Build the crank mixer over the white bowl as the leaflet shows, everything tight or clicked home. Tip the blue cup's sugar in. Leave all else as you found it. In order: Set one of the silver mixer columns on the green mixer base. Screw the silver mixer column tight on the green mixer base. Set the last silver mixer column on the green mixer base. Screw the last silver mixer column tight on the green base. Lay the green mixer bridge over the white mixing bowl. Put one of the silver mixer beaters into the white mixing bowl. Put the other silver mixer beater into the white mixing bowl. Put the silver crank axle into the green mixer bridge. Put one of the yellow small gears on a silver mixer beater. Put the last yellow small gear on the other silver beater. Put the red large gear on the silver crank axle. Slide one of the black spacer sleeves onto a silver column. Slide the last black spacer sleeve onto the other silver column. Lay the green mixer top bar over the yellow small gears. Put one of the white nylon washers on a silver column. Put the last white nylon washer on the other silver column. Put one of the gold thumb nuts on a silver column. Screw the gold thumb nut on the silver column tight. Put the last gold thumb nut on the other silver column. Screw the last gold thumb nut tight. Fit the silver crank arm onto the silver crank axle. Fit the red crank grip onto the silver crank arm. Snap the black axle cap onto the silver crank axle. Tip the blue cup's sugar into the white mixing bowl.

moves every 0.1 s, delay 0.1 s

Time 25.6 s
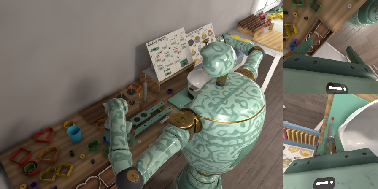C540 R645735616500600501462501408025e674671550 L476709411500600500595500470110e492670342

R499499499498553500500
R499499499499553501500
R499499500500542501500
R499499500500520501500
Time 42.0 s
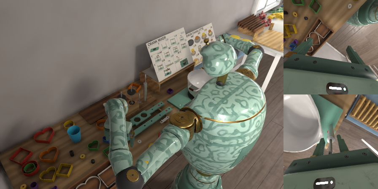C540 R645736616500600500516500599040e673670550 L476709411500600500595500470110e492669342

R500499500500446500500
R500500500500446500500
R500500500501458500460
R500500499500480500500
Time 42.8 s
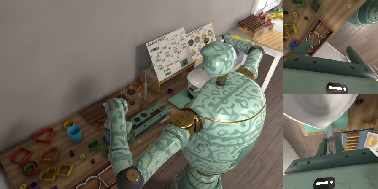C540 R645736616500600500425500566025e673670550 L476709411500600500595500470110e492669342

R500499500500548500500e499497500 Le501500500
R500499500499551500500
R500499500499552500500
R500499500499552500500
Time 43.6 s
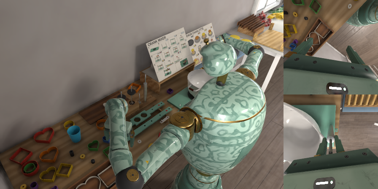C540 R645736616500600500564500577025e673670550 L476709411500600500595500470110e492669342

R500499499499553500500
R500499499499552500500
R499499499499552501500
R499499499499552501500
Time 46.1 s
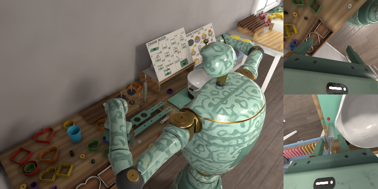C540 R645736616500600500426500433044e673671550 L476709411500600500595500470110e492669342

R500485500
R500475499
R500469499
R501465500
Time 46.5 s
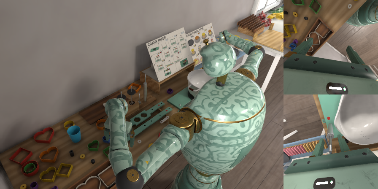C540 R645728615500600500426500433044e674670550 L476709411500600500595500470110e492669342

R501464500
R495466499499498500500
R487471496500494500500
R475480493500488499500
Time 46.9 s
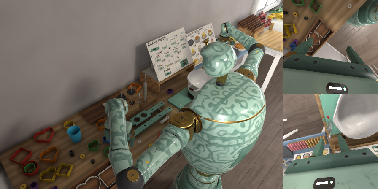C540 R643713615499600500427500431044e673667550 L476709411500600500595500470110e492669342

R460492489500482499500
R450499486500478500500
R447501485500476500500
R448501486499476500500e477490510
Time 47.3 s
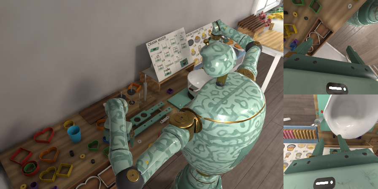C540 R628710611500600500446500416044e669664552 L476709411500600500595500470110e492669342

R447501486499476500500
R447500485500476501500
R448501485500476501500
R448501486500476501500
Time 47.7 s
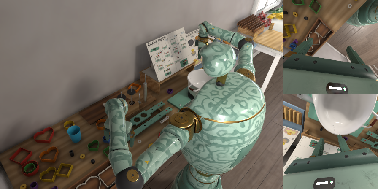C540 R601710604500600500485500401044e658661557 L476709411500600500595500470110e492669342

R447501486500477501500
R447500486500477501500
R448500486501476500500
R447500486501476500500
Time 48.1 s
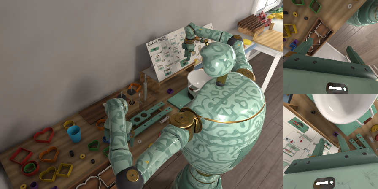C540 R578711597500600499521499402044e642659560 L476709411500600500595500470110e492669342

R447501486500477501500
R447501486500476501500
R448500486500476501500
R449500486501477501500
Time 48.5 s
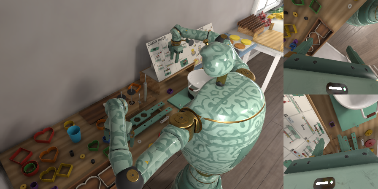C540 R554712591501600499556499417044e622657561 L476709411500600500595500470110e492669342

R453500488501479501500
R462500490501483501500
R474499493501488501500
R486499497500493500500
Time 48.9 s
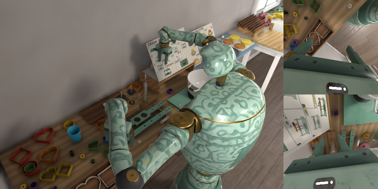C540 R535712585500600500577500437044e602658556 L475709411500600500595500470110e492669342

R496500500500498500500
R500500500
hold
hold
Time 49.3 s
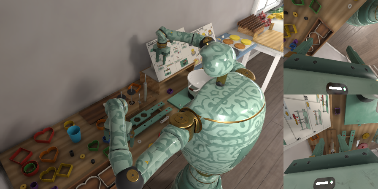C540 R533712585500600500580500440044e598658554 L476709411500600500595500470110e492669342

hold
hold
R501499501
hold
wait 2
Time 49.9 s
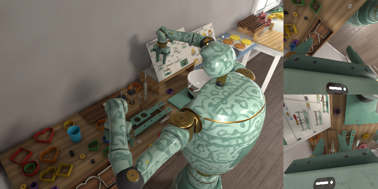C540 R533712585500600500580500439044e598658554 L476709411500600500595500470110e492669342

B500502500
B499510500
R500499499 B498520500
B497529501
B497536501
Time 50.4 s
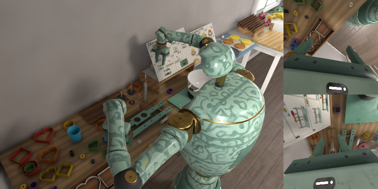C540 R531712582500600499580500439044e595658551 L473709408500600499595500470110e489669339

B497540501
B496543501
B496542501
B496538501
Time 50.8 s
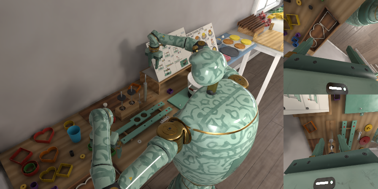C540 R518712569500600500580500440044e583658538 L461709394500600500595500470110e478669326

B497532501
B498524501
B499514501
hold
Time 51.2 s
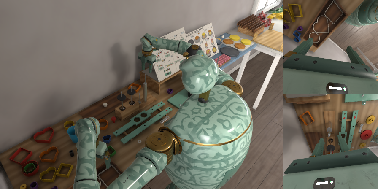C540 R508712558500600500580500440044e573658527 L451709383500600500596500471110e469669315

hold
hold
hold
hold
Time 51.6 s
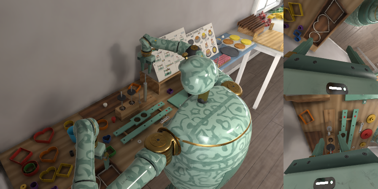C540 R507712557500600500580500440044e572658526 L451709382500600500596500471110e468669314

R500500500500495500496
R501500500500489500489
R501500500500482500500
R500499499500477500500
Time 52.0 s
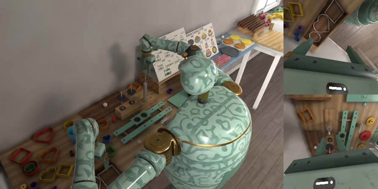C540 R507712557500600500585500447033e572658526 L451709382500600500596500471110e468669314

R500499499500477500500
R500500500500478500500
R501500500500483500500
R501499499501490500500
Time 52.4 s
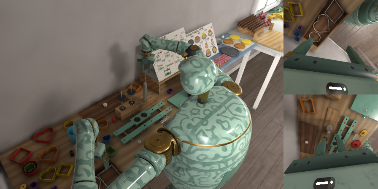C540 R507712557500600500598500479033e572657526 L451709382500600500596500471110e468669314

R500499499501495500500
hold
hold
hold
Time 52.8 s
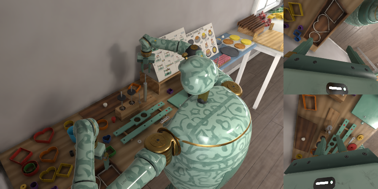C540 R507712557500600500599500489033e572657526 L451709382500600500596500471110e468669314

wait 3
R500506504
R499513508
R499523506
R500531502
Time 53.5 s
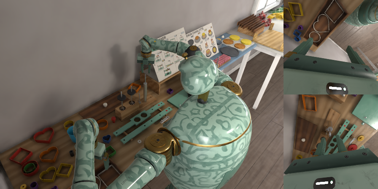C540 R507715559500600500599500489033e571659526 L451709382500600500596500471110e468669314

R500533501
R500531500500500501500
R500526500
R500519500
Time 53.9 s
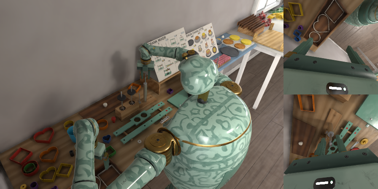C540 R507729559500600500599500489033e571667527 L451709382500600500596500471110e468669314

R500514500
R500510500
R501505499
R501501500
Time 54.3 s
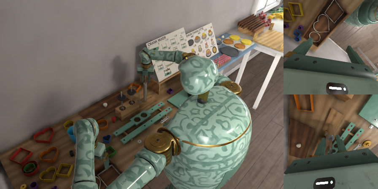C540 R507736559500600500599500489033e571671527 L451709382500600500596500471110e468669314

hold
R500499500500500500467
hold
hold
